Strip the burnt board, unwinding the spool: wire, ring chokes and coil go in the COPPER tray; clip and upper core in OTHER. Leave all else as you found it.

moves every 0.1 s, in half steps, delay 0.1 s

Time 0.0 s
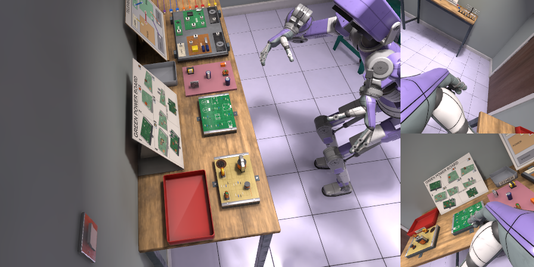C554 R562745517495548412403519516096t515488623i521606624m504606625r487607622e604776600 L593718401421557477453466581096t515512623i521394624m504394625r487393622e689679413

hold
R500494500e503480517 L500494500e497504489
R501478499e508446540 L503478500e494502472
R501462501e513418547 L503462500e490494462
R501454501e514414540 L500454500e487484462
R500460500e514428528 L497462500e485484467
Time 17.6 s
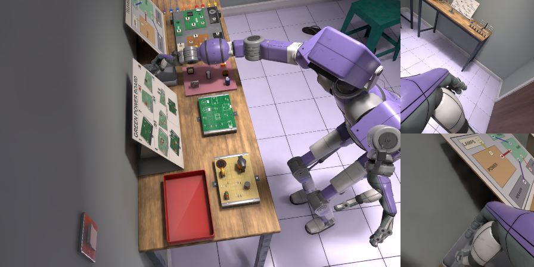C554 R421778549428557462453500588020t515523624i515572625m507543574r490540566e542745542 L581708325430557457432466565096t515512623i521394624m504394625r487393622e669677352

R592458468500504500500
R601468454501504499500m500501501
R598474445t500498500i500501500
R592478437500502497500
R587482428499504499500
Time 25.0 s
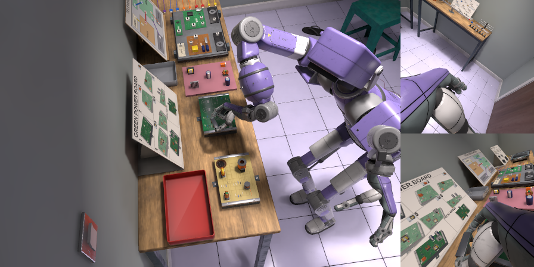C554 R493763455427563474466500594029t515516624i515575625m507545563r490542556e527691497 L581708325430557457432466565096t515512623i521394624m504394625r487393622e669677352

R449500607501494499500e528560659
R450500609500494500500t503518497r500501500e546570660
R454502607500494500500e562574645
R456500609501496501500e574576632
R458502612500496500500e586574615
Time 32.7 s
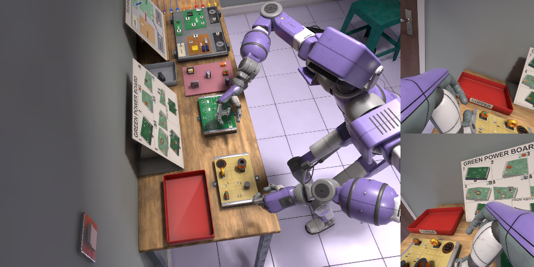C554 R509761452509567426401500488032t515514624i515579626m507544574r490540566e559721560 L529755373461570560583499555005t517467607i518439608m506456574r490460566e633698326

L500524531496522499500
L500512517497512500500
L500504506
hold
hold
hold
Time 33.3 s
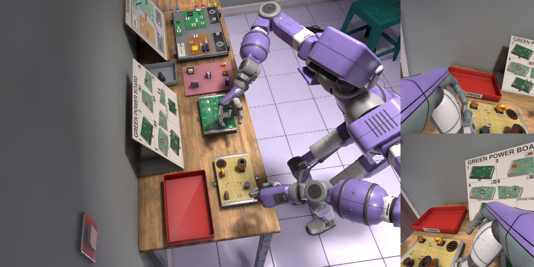C554 R509761451510567426401500487032t515514624i515579626m507544574r490540566e557720559 L529759379470572563590500544005t517467607i518439608m506456574r490460566e626696327

B500503498
B501509495
B501515491
B502521488
B502526486
B503530484
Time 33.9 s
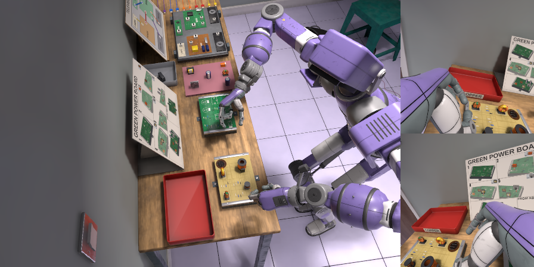C554 R510761448508567426401500489032t515514624i515579626m507544574r490540566e561720555 L528759376471572563591500542005t517467607i518439608m506456574r490460566e625696321

B503533481
B504536479
B504537479
B504538478
B503538479
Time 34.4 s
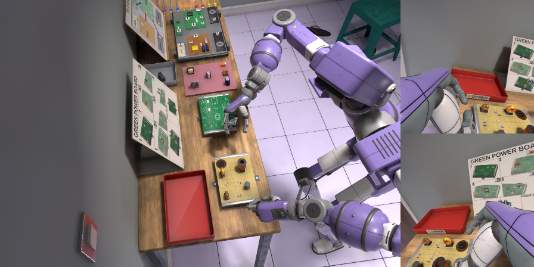C554 R514761439503567426400500496032t515514624i515579626m507544574r490540566e571720543 L527759366475572565594500535005t517467607i518439608m506456574r490460566e619696305

B503537479
B503534481
B503532481
B503529483
B503524486
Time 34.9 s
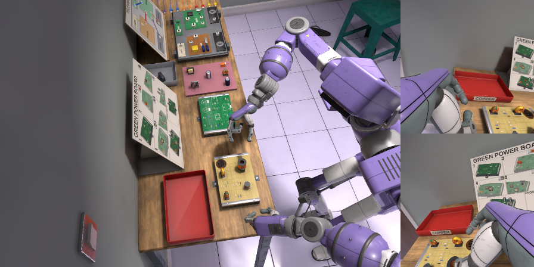C554 R517761430498567426400500503032t515514624i515579626m507544574r490540566e582720529 L525759355480572567596500528005t517467607i518439608m506456574r490460566e612696288

B502519489
B501513493
B500508496
hold
hold
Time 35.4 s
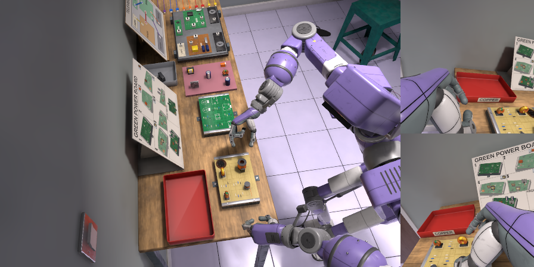C554 R518761425495567426400500507032t515514624i515579626m507544574r490540566e586720522 L523759350483572567597500525005t517467607i518439608m506456574r490460566e608696280

hold
R499518487
R497536475
R497552469
R497558469
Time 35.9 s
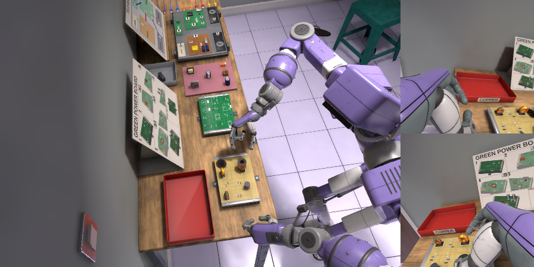C554 R518764423495567426400500507032t515514624i515579626m507544574r490540566e583721520 L523759350482572567597500525005t517467607i518439608m506456574r490460566e609696280

R499558479
R500556489
R500548497
R500536500e499526499
R499522501e501522499
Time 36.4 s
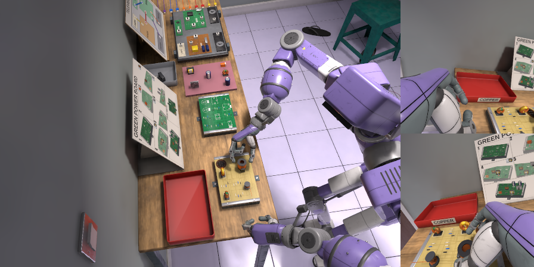C554 R518778418495567426400500506032t515514624i515579626m507544574r490540566e576726517 L523759350483572567597500525005t517467607i518439608m506456574r490460566e609696280

R500514500e503518500
R500506500e501506501
hold
hold
Rt500503500i500497500
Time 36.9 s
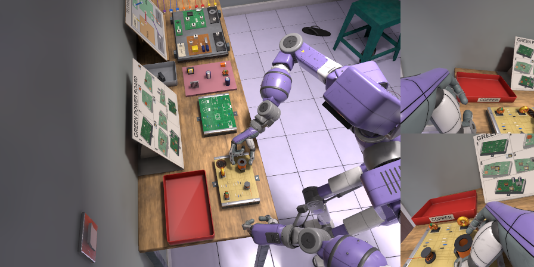C554 R518782418495567426400500507032t515514624i515579626m507544574r490540566e576730517 L523759350482572567597500525005t517467607i518439608m506456574r490460566e609696280

Rt500505500i500495500
hold
Rt500504500i500495500
Rt500504500i500495500
Rt500504500i500495500
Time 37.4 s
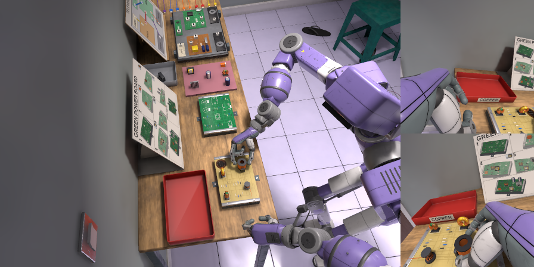C554 R518782418495567426400500507024t515519624i515573626m507544574r490540566e576729517 L523759350483572567597500525005t517467607i518439608m506456574r490460566e609696280

Rt500504500i500495500
Rt500504500i500494500
Rt500504500i500495500
Rt500505500i500499500
Rt500505499i500494498
Rt501512497i502487496m500500497r500500497
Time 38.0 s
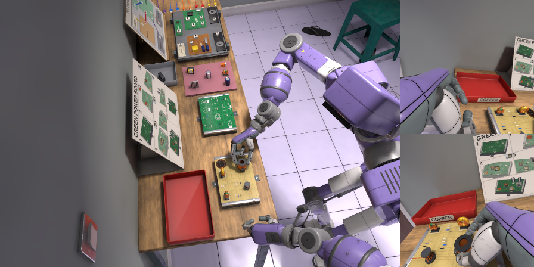C554 R518782418495567426400500507017t515524625i515567626m507544574r490540566e576729517 L523759350483572567597500525005t517467607i518439608m506456574r490460566e609696280

Rt501517495i502481494
Ri502483495m500500497r500500497
Ri502482495m500500497r500500497
Rm500500497
Rm500500497r500500497
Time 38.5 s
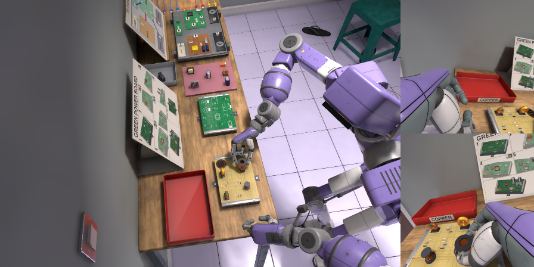C554 R518782418495567426400500507015t515525624i515566625m507544571r490540562e576729517 L523759350483572567597500525005t517467607i518439608m506456574r490460566e609696280

Rt502517496m500500497r500501497
R500492500
R500482500m500500497r500501497
R501466499
R497452497m500500497r500501498
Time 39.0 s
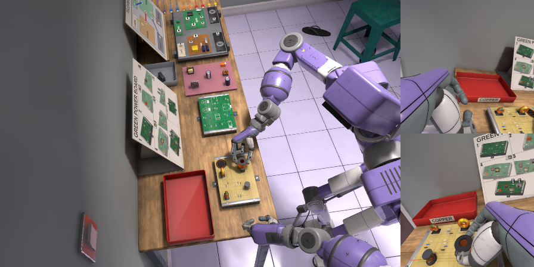C554 R518779418495567426400500507015t515525624i515565625m507544566r490542558e576729517 L523759350483572567597500525005t517467607i518439608m506456574r490460566e609696280

R482450484500506500500
R463456466501512499500
R441478443501514499500
R423494430501516501500
R414506422501520501500e401508415
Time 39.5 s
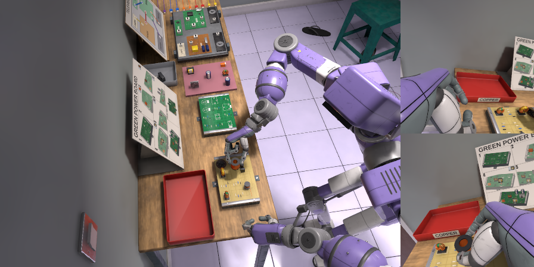C554 R509770410490567427401501514015t515525624i515566625m507544563r490542556e568726512 L523759350482572567597500525005t517467607i518439608m506456574r490460566e609696280

R413508420501520501500e409506405
R414510419501520499500e418506401
R413510420501520499500e430510398
R415510423501520501500e441512395
R415508423501520501500
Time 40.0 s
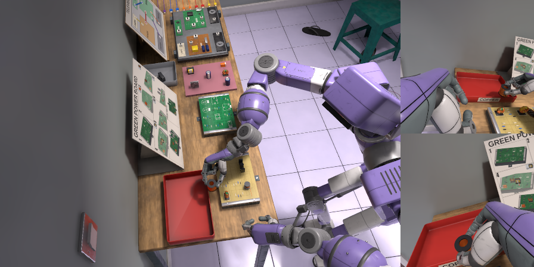C554 R486772389478569430405501531015t515525624i515566625m507544563r490542556e546728488 L523759350483572567597500525005t517467607i518439608m506456574r490460566e608697280

R415510423501520501500
R415512423501520501500
R424526432501518501500
R439542445501514501500
R459558464
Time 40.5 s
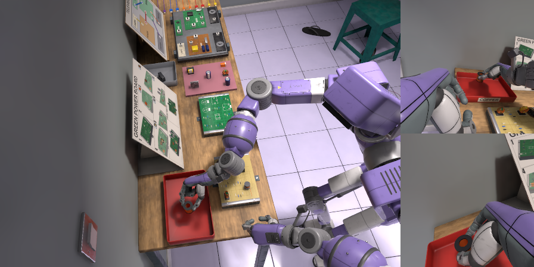C554 R465777371468569436411500545015t515525624i515566625m507544563r490542556e536731459 L523759350483572567597500525005t517467607i518439608m506456574r490460566e608696280

R477566483500504500500
R492556497
R497540500t500513497i502487496r500501500
R500520500t500504499i501495499r500501500
Rt500499500i500501500r500499500
